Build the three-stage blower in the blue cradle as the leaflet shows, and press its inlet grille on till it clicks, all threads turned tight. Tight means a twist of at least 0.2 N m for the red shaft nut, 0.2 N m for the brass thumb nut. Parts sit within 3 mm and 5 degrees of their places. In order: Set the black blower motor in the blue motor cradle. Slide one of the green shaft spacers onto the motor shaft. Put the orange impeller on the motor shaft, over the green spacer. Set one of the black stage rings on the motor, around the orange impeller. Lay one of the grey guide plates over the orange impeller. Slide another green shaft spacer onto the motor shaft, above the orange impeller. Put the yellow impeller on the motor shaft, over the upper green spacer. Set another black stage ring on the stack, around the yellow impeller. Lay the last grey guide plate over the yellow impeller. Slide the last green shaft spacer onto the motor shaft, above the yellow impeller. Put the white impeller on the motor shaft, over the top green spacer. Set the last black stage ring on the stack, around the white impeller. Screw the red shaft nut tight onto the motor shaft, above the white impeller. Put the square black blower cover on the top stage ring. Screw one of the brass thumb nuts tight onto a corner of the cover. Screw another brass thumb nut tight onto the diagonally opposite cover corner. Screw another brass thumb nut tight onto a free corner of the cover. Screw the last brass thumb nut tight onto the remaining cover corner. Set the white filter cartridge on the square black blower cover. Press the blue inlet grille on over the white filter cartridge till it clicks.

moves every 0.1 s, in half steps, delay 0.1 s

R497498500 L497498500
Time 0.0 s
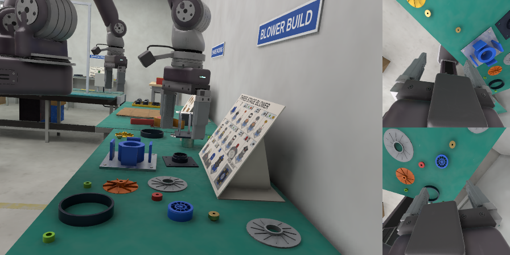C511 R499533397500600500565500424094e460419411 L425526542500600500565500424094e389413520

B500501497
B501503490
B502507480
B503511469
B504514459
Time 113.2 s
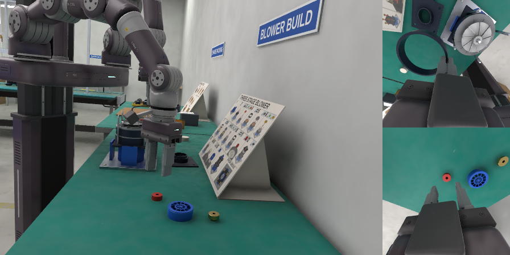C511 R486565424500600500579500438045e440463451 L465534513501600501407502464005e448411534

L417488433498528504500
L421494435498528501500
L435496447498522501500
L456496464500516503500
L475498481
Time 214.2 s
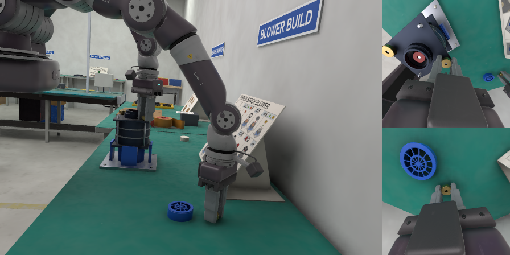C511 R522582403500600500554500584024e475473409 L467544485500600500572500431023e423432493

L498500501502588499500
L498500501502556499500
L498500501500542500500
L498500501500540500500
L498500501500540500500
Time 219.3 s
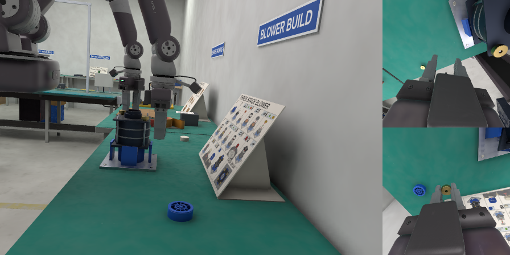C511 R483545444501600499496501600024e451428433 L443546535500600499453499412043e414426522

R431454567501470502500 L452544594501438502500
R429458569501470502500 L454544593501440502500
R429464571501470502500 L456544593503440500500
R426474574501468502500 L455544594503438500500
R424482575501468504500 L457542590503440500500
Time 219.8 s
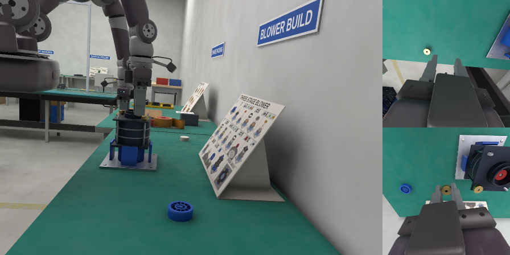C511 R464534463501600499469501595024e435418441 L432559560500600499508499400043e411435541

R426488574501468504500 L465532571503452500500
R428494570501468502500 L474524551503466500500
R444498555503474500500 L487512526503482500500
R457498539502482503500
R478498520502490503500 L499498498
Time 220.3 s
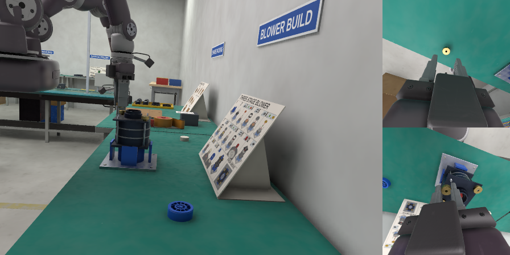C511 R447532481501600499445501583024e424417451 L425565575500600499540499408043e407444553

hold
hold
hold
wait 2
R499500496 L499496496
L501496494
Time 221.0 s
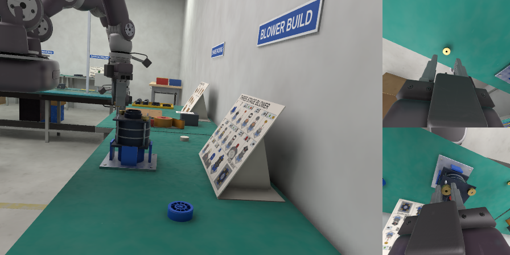C511 R445532483500600500442500582024e423417452 L425566575500600500540500408043e407444553

R499498496
hold
hold
hold
R500502497
R500506497
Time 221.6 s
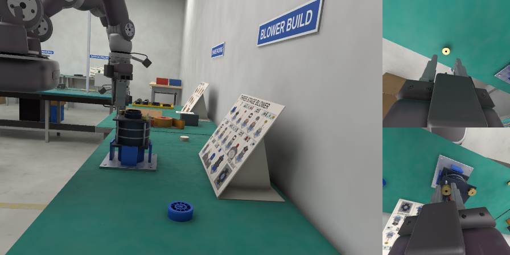C511 R445533483500600500442500582024e423417452 L425565574500600500540500408043e407443553

R499508498499500498500
R499508498
R500506500
R502508499
R500508497
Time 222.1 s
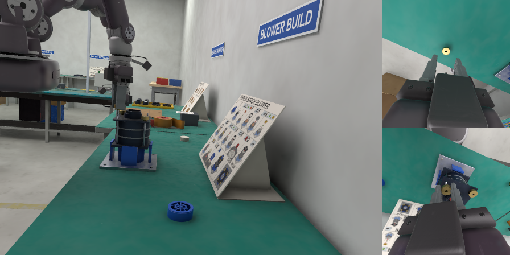C511 R446535483500600499442501582024e424418453 L425565574500600500540500408043e407443553

R499508498
R499508498
R499508498
R500508497
R499508496
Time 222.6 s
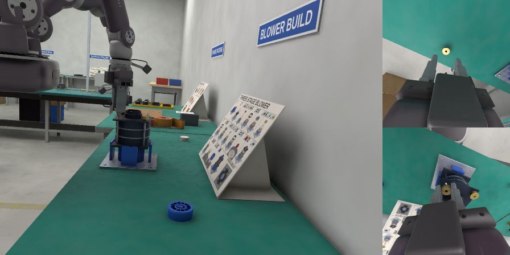C511 R446538484500600499442501582024e425420455 L425565574500600500540500408043e407443553

R498510497
R499510498
R499508498
R499508498
R499508498
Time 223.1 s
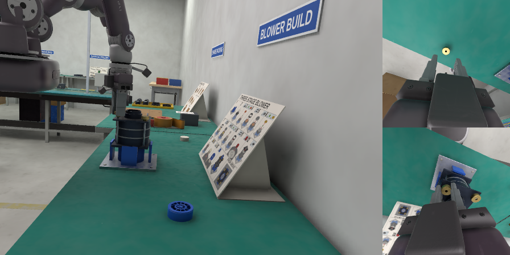C511 R446541483500600499442501582024e426422456 L425565574500600500540500408043e407443553

R499508498
R499506498
hold
R499498498
hold
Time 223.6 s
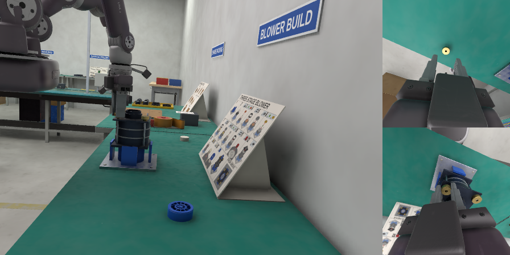C511 R446542483500600499442501582024e427423457 L425565574500600500540500408043e407443553

hold
hold
hold
hold
R499500498502550499500
R499500498502598499500
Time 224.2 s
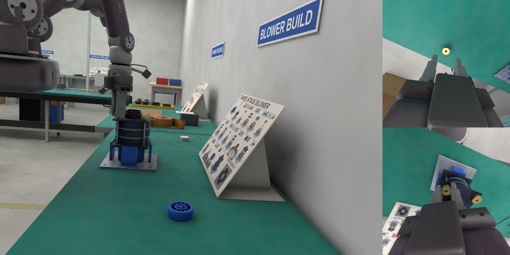C511 R446542483500600499446501584024e426423457 L425565574500600500540500408043e407443553

R499500498502616499500
R500500497502618499500
R500500497502618499500
R500500497502616499500
R500500497502618499500
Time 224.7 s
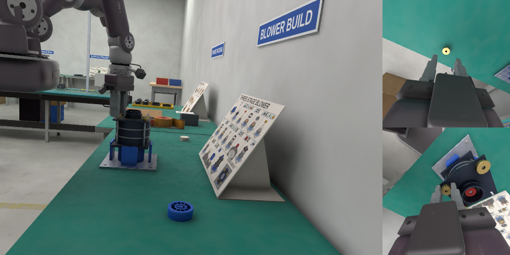C511 R446542483500600500548500587024e426423457 L425565574500600500540500408043e407443553

R499502496502618499500
R498502497502618499500
R498500497502616499500
R498500497502616499500
R498500497502616499500
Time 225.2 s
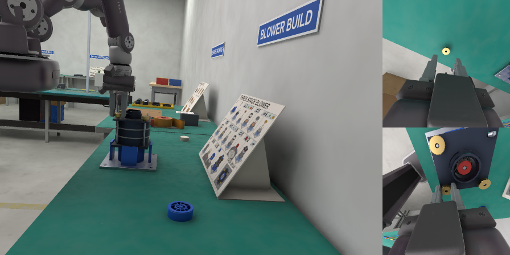C511 R446542483500600500600500496024e426423456 L425565574500600500540500408043e407443553

R498500497502618499500
R498500497502618499500
R498502497500616500500
R498502497500616500500
R498502497502616499500
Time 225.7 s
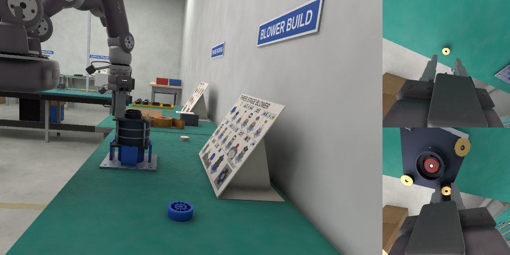C511 R446542483500600500542500409024e426423456 L425565574500600500540500408043e407443553

R498502497502616499500
R496502498502618499500
R497502500502616499500
R499502498502614499500
R497502500503616500500
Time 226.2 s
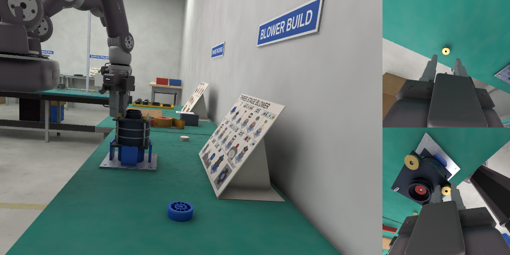C511 R446542483501600499439500421024e426423456 L425565574500600500540500408043e407443553

R499502498502618499500
R499502498502618499500
R499502498502616499500
R499502498502608499500
R499502498502568499500
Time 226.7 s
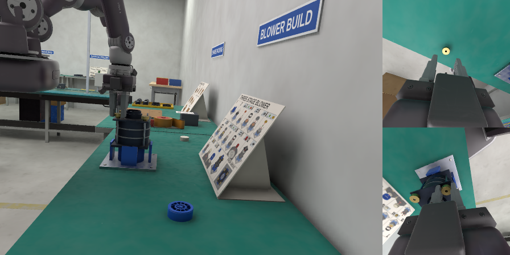C511 R446542483500600500402500518024e426423456 L425565574500600500540500408043e407443553

R499500498502526499500
hold
hold
R499500498500450500510
R498500497500400500507
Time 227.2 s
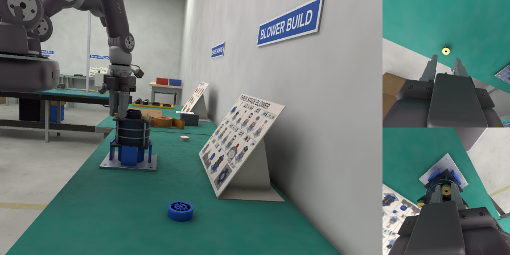C511 R446542483500600500406500534025e426423456 L425565574500600500540500408043e407443553

R498498497500382500500
R500498497500380500500
R500498497500382500500
R499498498498382501500
R499498498498382501500
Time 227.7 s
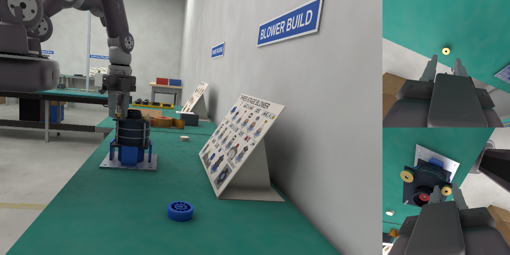C511 R446542483501600500427500431031e426423456 L425565574500600500540500408043e407443553

R499498498500380500500
R499500498500380500500
R499500498498382501500
R499498496498382501500
R499498496498382501500
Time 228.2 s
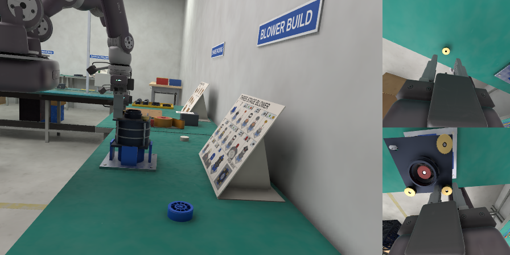C511 R446542483501600500530499405031e426423457 L425565574500600500540500408043e407443553

R500500497498382501500
R499500498498380501500
R499498498500380500500
R498498497500380500500
R499498496498382501500
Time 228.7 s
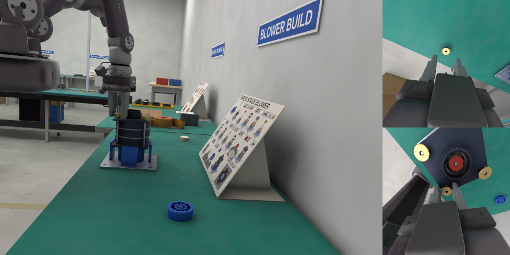C511 R446542483501600500599499486031e426423457 L425565574500600500540500408043e407443553

R500498497498380501500
R499498498500382500500
R499500498500384500500
R499498498498382501500
R499498496498382501500
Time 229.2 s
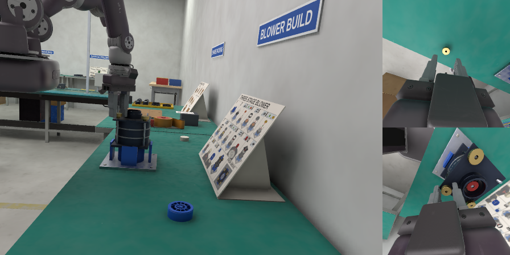C511 R446542483501600500556500583031e427423457 L425565574500600500540500408043e407443553

R499498496500380500500
R499500498500382500500
R499500498500382500500
R499498498498388501500
R499498496498432501500
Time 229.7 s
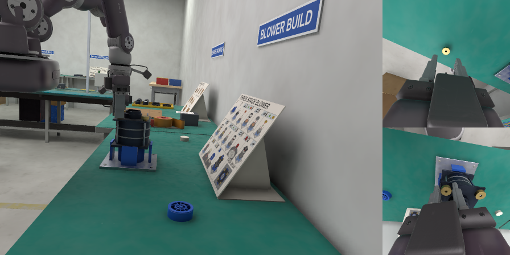C511 R446542483501600500450501587031e427422458 L425565574500600500540500408043e407443553

R499498496501476502500
hold
hold
R499500498500552500469
R499500498502600499500e496506495 Le501500502
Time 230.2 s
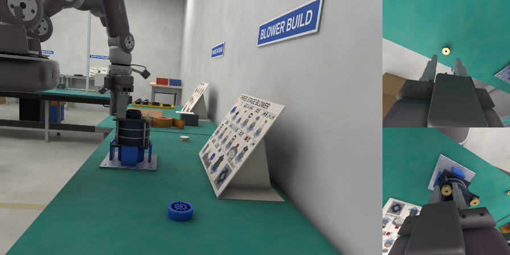C511 R446542483500600500437500578030e427422457 L425565574500600500540500408043e407443553

R499500498500616497500
R499500498500618500500
R499500498502620499500
R499500498502620499500
R499500498502618499500
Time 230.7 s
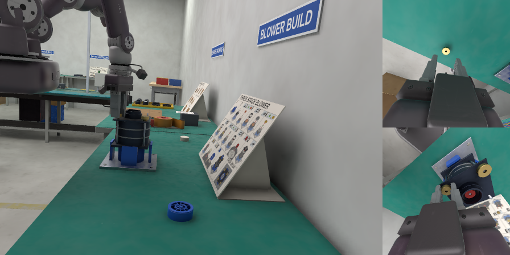C511 R446542483501600500541500591024e426423457 L425565574500600500540500408043e407443553

R499500498502618499500
R499500498502618499500
R499500498502620499500
R499500498502618499500
R499500498502620499500
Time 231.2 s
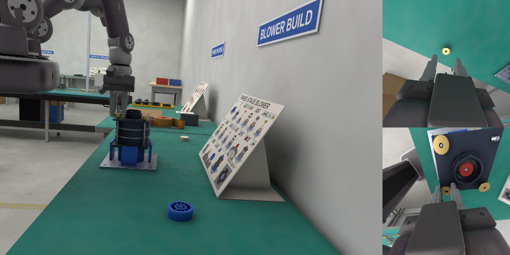C511 R446542483501600499600499503023e426423457 L425565574500600500540500408043e407443553

R499500498502618499500
R499500498502620499500
R499500498502620499500
R499500498502618499500
R499500498502618499500
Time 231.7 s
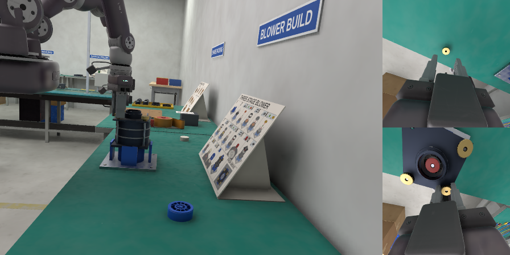C511 R446542483500600499546500411023e426423457 L425565574500600500540500408043e407443553

R499500498500618497500
R499500498500620497500
R499500498502620499500
R499500498502618499500
R499500498502618499500
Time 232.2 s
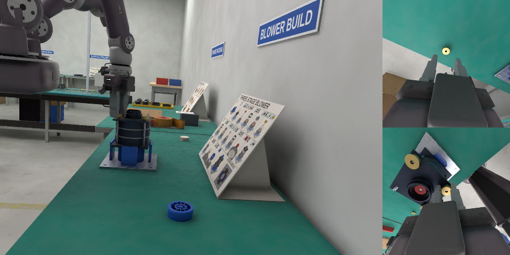C511 R446542483500600499440500420023e426423457 L425565574500600500540500408043e407443553

R499500498502620499500
R499500498503618498500
R499500498502618496500
R499500498500612497500
R499500498502570499500
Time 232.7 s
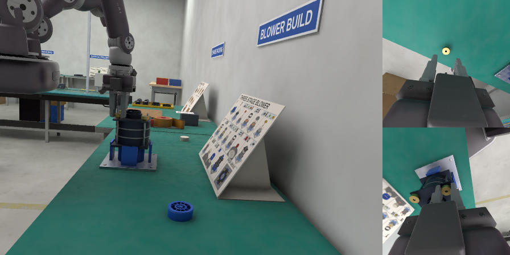C511 R446542483500600500402500518023e426423456 L425565574500600500540500408043e407443553

R499500498502524499500
hold
hold
R499500498500450500510
R499500498500400500508
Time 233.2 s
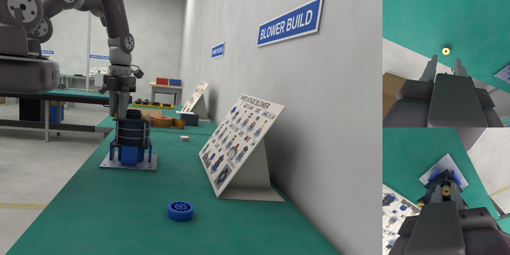C511 R446542483500600500406500533023e426423456 L425565574500600500540500408043e407443553

R499500498500382500500
R499498498500382500500
R499498496498382501500
R499498496498380501500
R499498498500380500500
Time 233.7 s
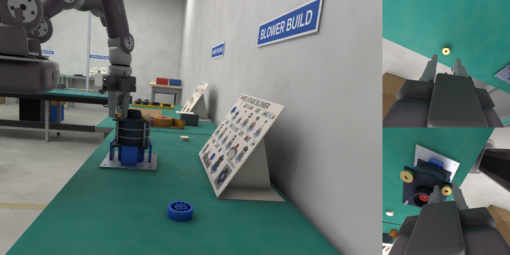C511 R446542483500600500427500431031e426423457 L425565574500600500540500408043e407443553

R499498498500380500500
R499500498498382501500
R498500497498382501500
R500498497500382500500
R500498497500380500500
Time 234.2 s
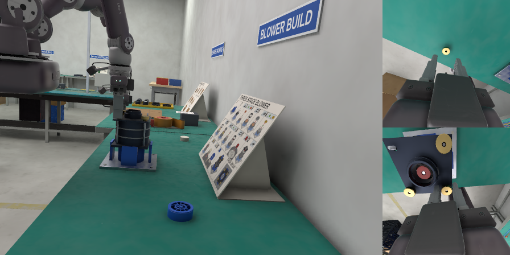C511 R446542483501600500530499405031e426423457 L425565574500600500540500408043e407443553

R499498498498382501500
R498498497498380501500
R499498498498382501500
R500500497498380501500
R500500497500382500500
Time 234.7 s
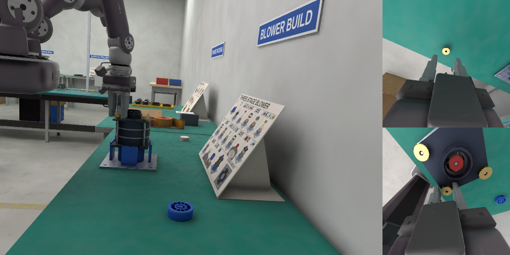C511 R446542483500600500599500486031e426423457 L425565574500600500540500408043e407443553

R499498498500382500500
R498498497500382500500
R499498496498382501500
R499498496498382501500
R499500498500382500500
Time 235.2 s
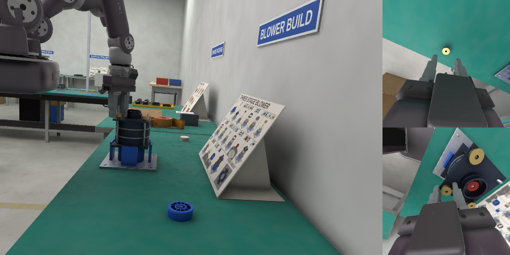C511 R446542483500600500556500583031e427423457 L425565574500600500540500408043e407443553

R499500498500382500500
R498498497500380500500
R499498496498382501500
R500498497498390501500
R499498498501432502500
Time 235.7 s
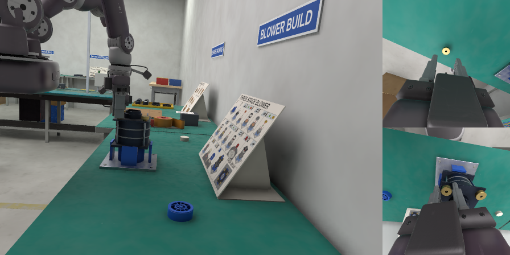C511 R446542483501600499450501587031e427423458 L425565574500600500540500408043e407443553

R499498498
hold
R500498497500500500500
hold
R499500498500508500469
R499500498502550499500
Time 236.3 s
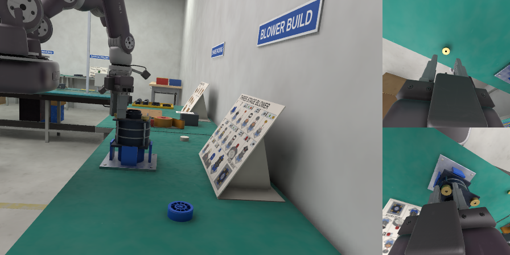C511 R446542483500600500434500575031e427423458 L425565574500600500540500408043e407443553

R498498497502594499500
R499498498502616499500
R498498497500620500500
R499498498502620499500
R499498498502618499500
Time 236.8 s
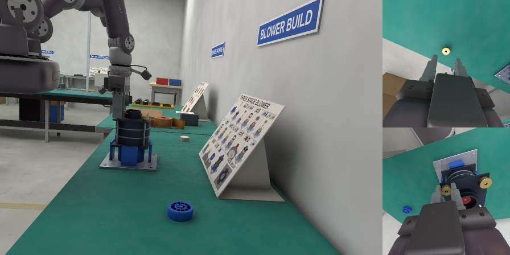C511 R446542483500600500510500600023e427423457 L425565574500600500540500408043e407443553

R499498498502620499500
R499498498502618499500
R499498498502618499500
R499498498502618499500
R499498498502620499500
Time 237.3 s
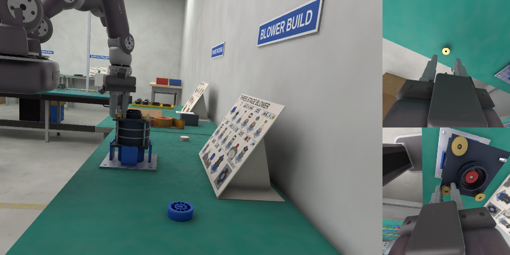C511 R446542483500600500593500536023e427423457 L425565574500600500540500408043e407443553

R499498498502620499500
R499498498502620499500
R499498498502620499500
R499500498502620499500
R499500498500618497500
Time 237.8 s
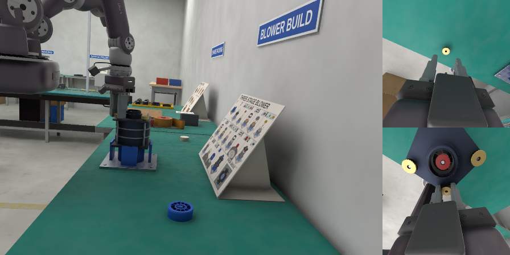C511 R446542483500600500572500431023e427423457 L425565574500600500540500408043e407443553

R499500498500618497500
R499500498502618499500
R499500498502618499500
R499500498502618499500
R499500498502618499500
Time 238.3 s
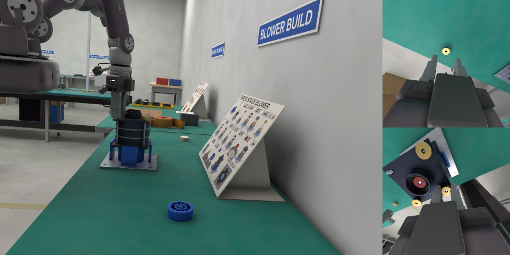C511 R446542483500600499470499405023e427423457 L425565574500600500540500408043e407443553

R499500498502620499500
R499500498503620498500
R499500498503618498500
R499500498502620499500
R499500498500612497500
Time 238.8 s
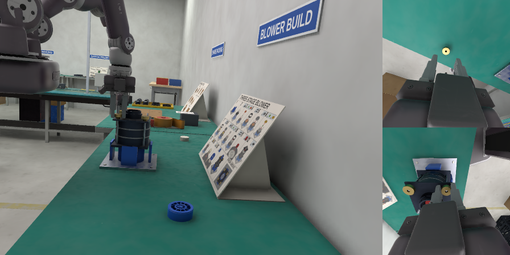C511 R446542483500600500401500485023e427423457 L425565574500600500540500408043e407443553

R499500498500568497500
R499498498502524499500
R499498498500504500500
hold
hold
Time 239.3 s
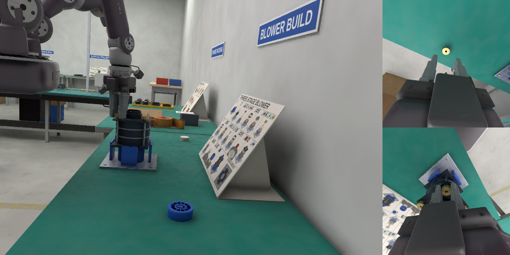C511 R446543483500600500408500538023e427423457 L425565574500600500540500408043e407443553

R499498498500450500510 L499520498
R499498498500402500508 L499542498
R498500497500386500500 L499554498
R498500497500384500500 L499556498
R499498496498382501500 L499550498
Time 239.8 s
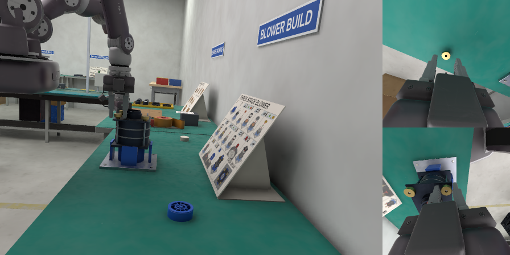C511 R446543483501600500404501471031e427423457 L425575574500600500540500408043e409450555

R500498497498386501500 L499538498
R499498498498384501500 L499524498
R499498498498384501500 L499510498502500499460
R498500497498382501500 L499502498502500499460
R499500496501384502500 L500498497500500500468
